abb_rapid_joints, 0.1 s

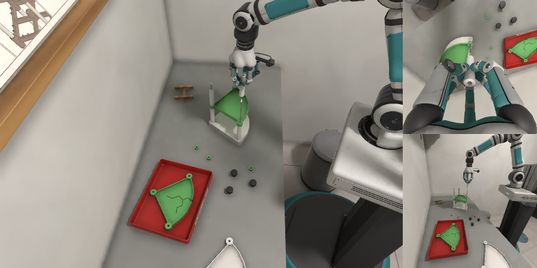R joints 4 14 108 0 58 -33, 549 -30 374, 0 0 -100, 87 49 0, 14, tips 0 -15 146, 14 -5 146, 9 12 145, -9 12 146, -14 -5 146. Torso joints 706. Base. Camera 233 787 1110, 34 -54 -77, -88 -48 -5
MoveAbsJ [3.6,14.3,107.5,-0.1,58.3,-33.2], vmax, fine, tool0;
g_MoveTo 14.4;
Set_thumb [0.0,-15.3,145.7];
Set_index [14.0,-4.7,145.7];
Set_middle [9.1,12.3,145.4];
Set_ring [-8.7,12.2,146.0];
Set_little [-13.7,-4.7,146.0];
Set_torso [706.0];
Set_base [0.0,0.0,0.0];

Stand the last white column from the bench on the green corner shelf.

MoveAbsJ [3.6,15.3,108.6,-0.1,56.0,-33.2], vmax, fine, tool0;
g_MoveTo 0.0;
Set_thumb [0.0,-5.2,140.3];
Set_index [1.9,0.0,138.7];
Set_middle [4.1,0.3,139.4];
Set_ring [-2.4,-0.6,138.0];
Set_little [0.0,0.2,137.5];
Set_base [0.0,0.1,0.0];
